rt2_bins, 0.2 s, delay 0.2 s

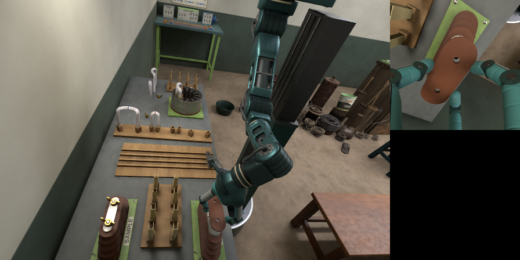R 166 537 156, 0 0 -100, -99 -17 0, 57, tips 0 -42 153, 29 17 153, -30 17 153. Base. Camera 299 848 699, -2 -77 -64, -98 -10 16

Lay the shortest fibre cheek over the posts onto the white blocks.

0 127 128 124 126 127 128 183 128 128 128 128 128 128 128 128 128 128 128 128
